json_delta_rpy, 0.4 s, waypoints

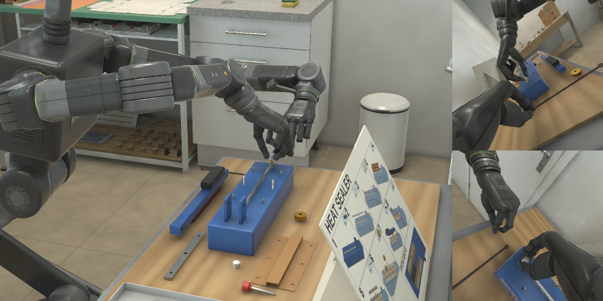R 571 8 107, 0 3 -100, 98 19 1, 5, tips 15 37 124, 24 56 125, 6 59 125, -10 43 56, -22 42 51. L 603 120 69, -6 -37 -93, 15 91 -38, 0, tips 13 -42 124, 24 -48 125, 6 -53 124, -10 -42 60, -22 -41 54. Base. Camera 736 -1506 753, -16 91 -39, 98 17 -1

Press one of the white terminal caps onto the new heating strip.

{"right": {"position": {"x": 0.1, "y": -0.3, "z": -10.7}, "rotation": {"roll": 0.4, "pitch": -0.1, "yaw": 0.0}, "grip": 0.00, "thumb": {"thumb_x": 1.6, "thumb_y": 15.1, "thumb_z": -5.8}, "index": {"index_x": -2.1, "index_y": -7.0, "index_z": -2.6}, "middle": {"middle_x": 0.4, "middle_y": -6.7, "middle_z": -3.2}, "ring": {"ring_x": -0.2, "ring_y": 0.3, "ring_z": -0.1}, "little": {"little_x": 0.7, "little_y": -0.8, "little_z": 0.7}}, "left": {"position": {"x": 0.0, "y": 0.3, "z": -0.1}, "thumb": {"thumb_x": 1.2, "thumb_y": -2.9, "thumb_z": -1.1}, "index": {"index_x": 0.6, "index_y": -1.9, "index_z": 0.0}, "middle": {"middle_x": 0.0, "middle_y": 0.7, "middle_z": -0.4}, "ring": {"ring_x": -0.1, "ring_y": 0.1, "ring_z": -0.8}, "little": {"little_x": 1.0, "little_y": -0.1, "little_z": -0.5}}, "base": {"forward": 0.1, "left": -0.1, "turn_left": 0.0}}
